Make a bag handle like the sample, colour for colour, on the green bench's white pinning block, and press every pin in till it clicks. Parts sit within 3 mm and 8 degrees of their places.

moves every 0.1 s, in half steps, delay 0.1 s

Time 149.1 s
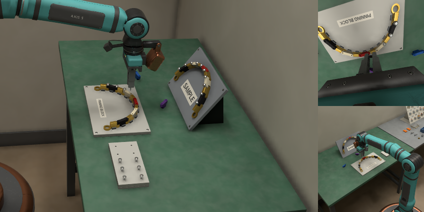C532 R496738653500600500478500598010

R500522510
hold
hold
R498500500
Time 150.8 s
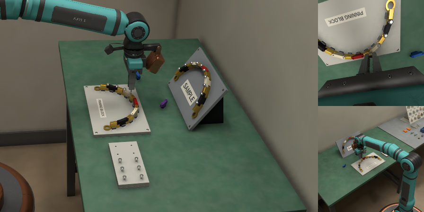C532 R496743656500600500478500598010

R498516500
R498516500
R498516500
R498512500
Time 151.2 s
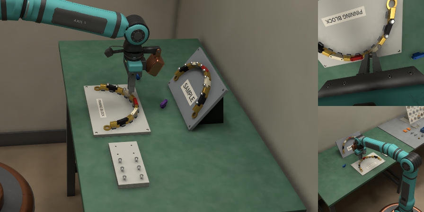C532 R496746656500600500478500598010

hold
hold
hold
hold
R498500500500502500510
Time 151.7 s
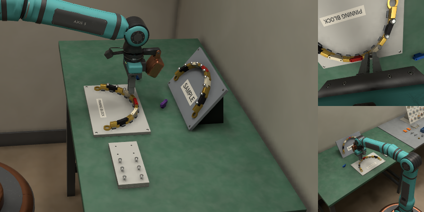C532 R496747656500600500478500598010

R498500500500502500508
hold
hold
R498492498
R498484498
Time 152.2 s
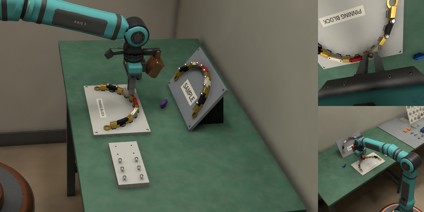C532 R496747656500600500479500598018

R498478498
hold
hold
hold
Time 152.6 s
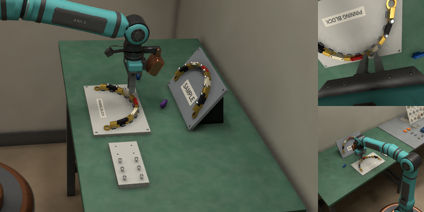C532 R496745656500600500479500598018

R498496500500500500482
hold
hold
hold
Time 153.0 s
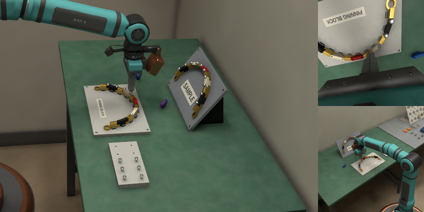C532 R496745656500600500479500598000

R498500500
R498508500
R498516500
R498522498
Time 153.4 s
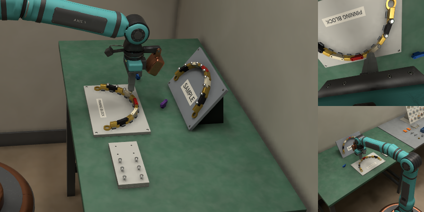C532 R496745656500600500479500598000

R498522498
R498522500
R498520500
hold
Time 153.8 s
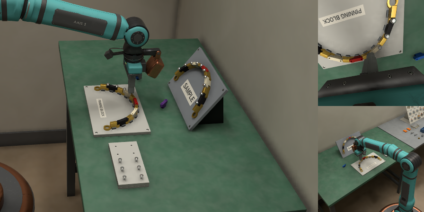C532 R497747656501600500479500598000

hold
R496504499
R496498499500500502517
R496496499
hold
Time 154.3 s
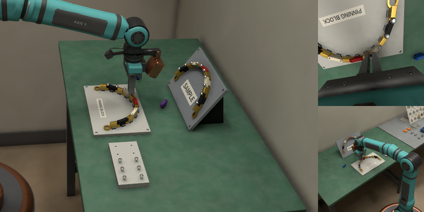C532 R496748656500600500479500598017

hold
hold
R498502498
R498508498
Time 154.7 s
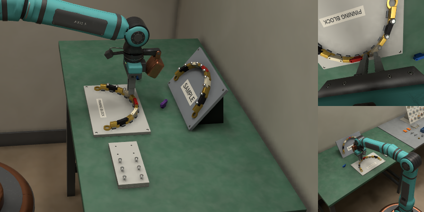C532 R496747656500600500479500598017

R498508498
R498504500
R498500500
R498498500500500500483
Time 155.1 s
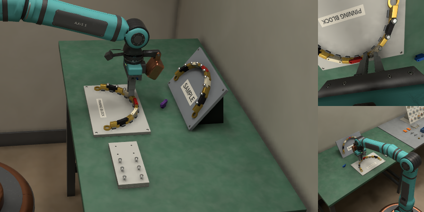C532 R496749656500600500479500598017

hold
hold
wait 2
R498492500
R498486500
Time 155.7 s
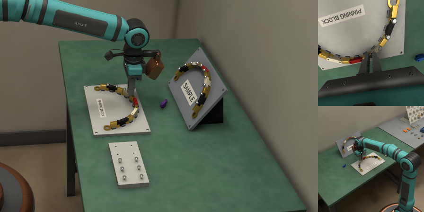C532 R496749656500600500479500598010

R498488500
R498494498
hold
hold
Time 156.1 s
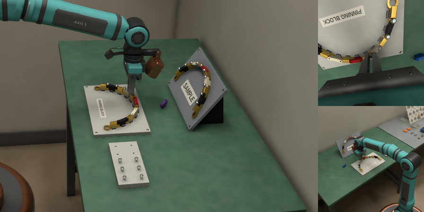C532 R496748656500600500479500598010

hold
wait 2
R498502500
R498506500
hold
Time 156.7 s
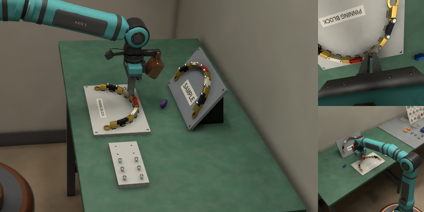C532 R496748656500600500479500598010

R498502500500498500513
hold
hold
hold
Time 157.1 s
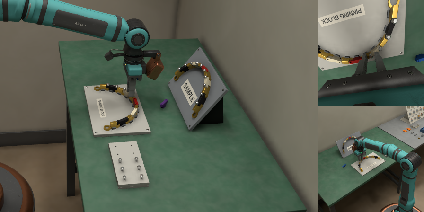C532 R496749656500600500478500598023

R498494498
R499480496
R500464490
R502458466
R504462435
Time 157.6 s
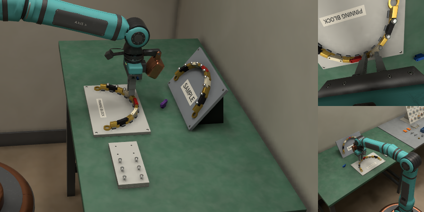C532 R497746655500600500478500598023

R506472401
R510480377
R508488364
R510494359
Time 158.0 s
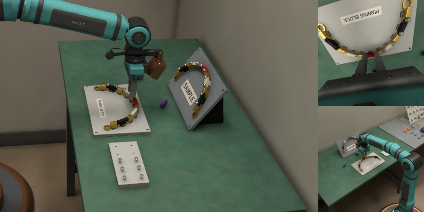C532 R498742643500600500478500598023

R510496359
R510498357
R510498357
R510498357
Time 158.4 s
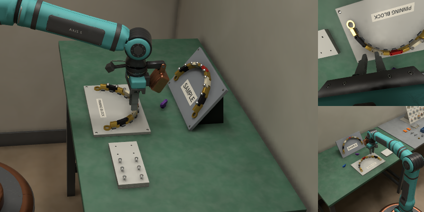C532 R500741620500600501478499598023

R510498357
R510498357
R510498357
R512498359
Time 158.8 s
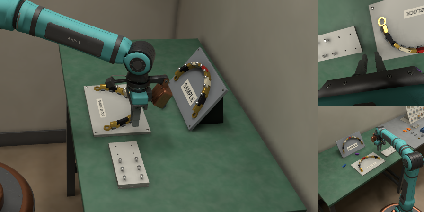C532 R502741593500600501478499598023

R511504363
R508512373
R506524403
R502532437
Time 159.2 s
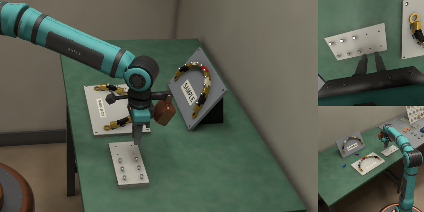C532 R504742574500600501478499598023

R501530469
R500522490
hold
R498504502
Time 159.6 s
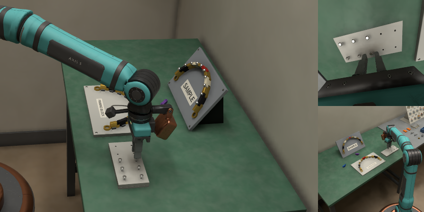C532 R504747566500600500478500598023

hold
hold
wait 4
R499496504
hold
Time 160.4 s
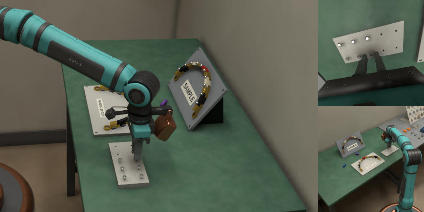C532 R504748566500600500478500598023

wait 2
R498498502
hold
R498500502
R500506502
R500512502
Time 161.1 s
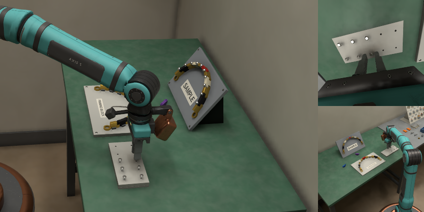C532 R504748566500600500478500598023

R500516502
R498512500
R498508500
hold
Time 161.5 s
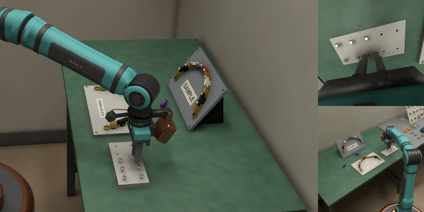C532 R505750566500600500478500598023

hold
R498498502500502498477
hold
hold
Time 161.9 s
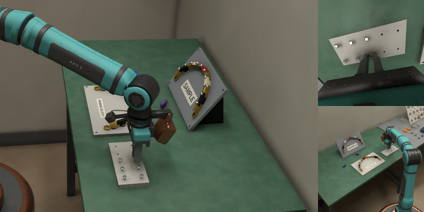C532 R505751566500600500478500598010

R500498502500500500500
hold
hold
R498498502
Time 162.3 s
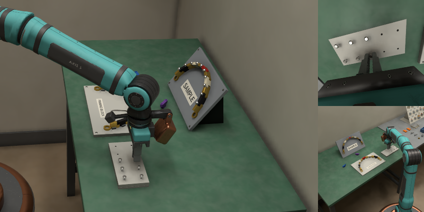C532 R505751566500600500479500598010

R498496502
R498484502
R497470503
R498448510
R497432524
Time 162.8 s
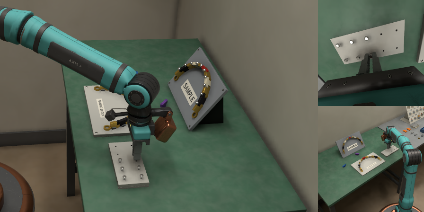C532 R504749566500600500479500598010

R495430558
R493444595
R493462623
R493478636
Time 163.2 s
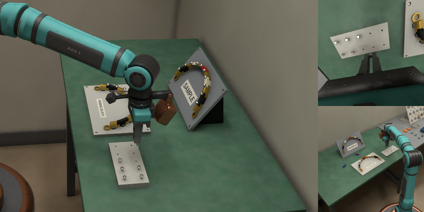C532 R504738579500600500479500598010

R492488639
R491494641
R489498641
R489498641
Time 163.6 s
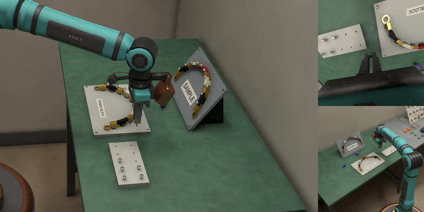C532 R503737601500600499479501598010

R491498641
R491498641
R491500641
R489500641
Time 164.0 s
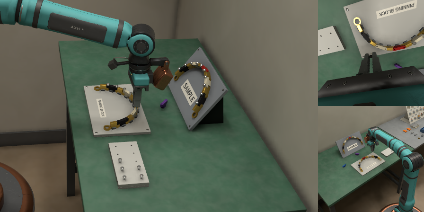C532 R502737622500600499479501598010

R490504637
R493508625
R493520595
R495530560
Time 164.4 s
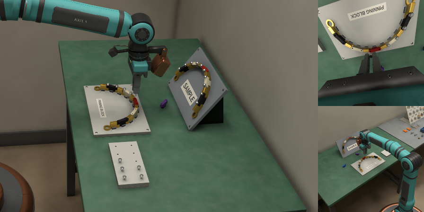C532 R501737643500600499479501598010

R496530528
R498522510
R500510502
hold
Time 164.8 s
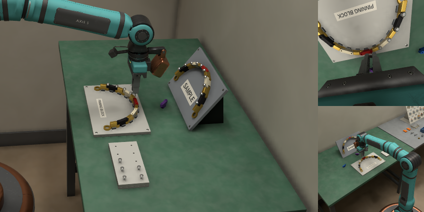C532 R500742649500600500479500598010

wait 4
R498498498
hold
hold
R497502497
R497508497
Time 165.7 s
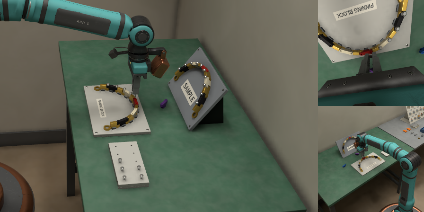C532 R500743649500600500479500598010

R498512498
R498516498
R498516500
R498516500
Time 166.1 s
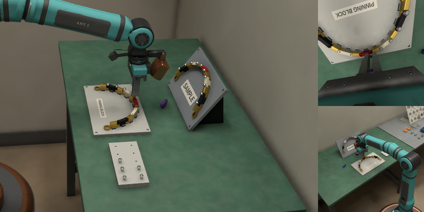C532 R500745649500600500479500598010

R498512500
hold
hold
hold
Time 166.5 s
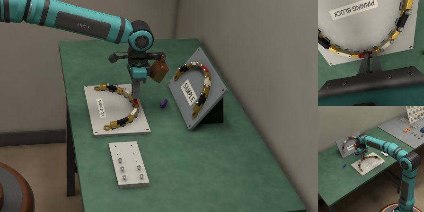C532 R500747649500600500479500598010

hold
R498500500500500500510
R498500500500500500507
hold
hold
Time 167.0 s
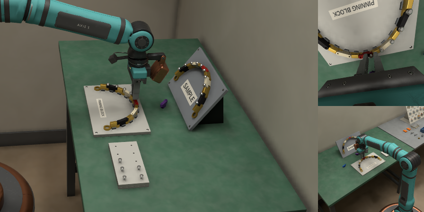C532 R500747649500600500479500598017

R498492500
R500484500
R500480500
hold
R498490500
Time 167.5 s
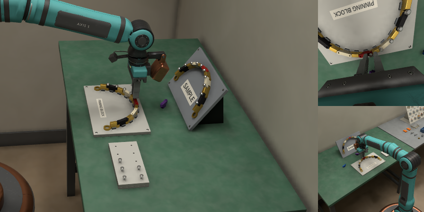C532 R501745649500600500479500598017

hold
R498496498500500500483
hold
hold
R498498500
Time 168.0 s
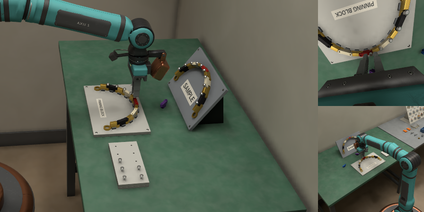C532 R501745649500600500479500598017

hold
hold
R498500500
R498506500
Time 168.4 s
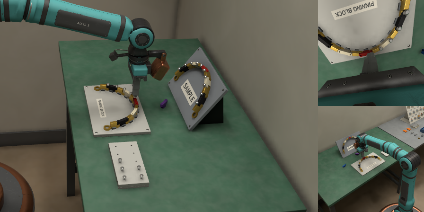C532 R501745649500600500479500598000

R498514500
R498520500
R498522498
R498522498
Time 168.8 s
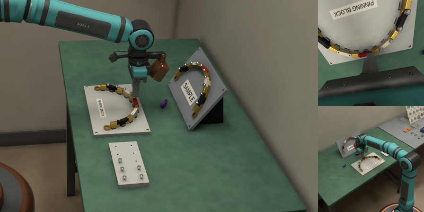C532 R501746649500600500479500598000

R498520498
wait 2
R498506498
R498498498498500500517
R498496498
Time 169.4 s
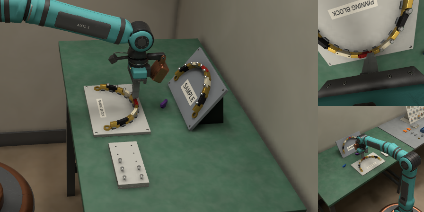C532 R501747649500600500479500598000

hold
R496494499500500500500
hold
R498502500
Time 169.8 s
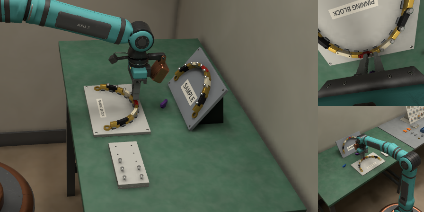C532 R501747649500600500479500598017

R498508500
R498508500
R498504500
hold
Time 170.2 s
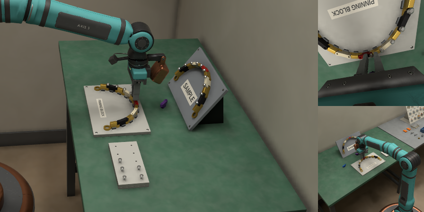C532 R501749649500600500479500598017

R498500500500500500483
hold
hold
hold
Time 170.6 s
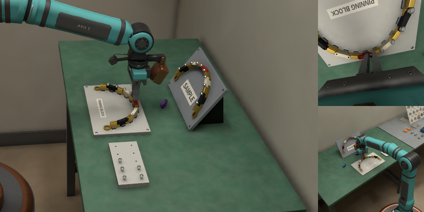C532 R501749649500600500479500598010

R498496500
R498492500
R498486500
R498488498
R498494498
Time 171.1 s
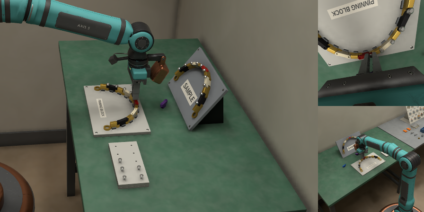C532 R501748649500600500479500598010

hold
hold
hold
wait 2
R498502500
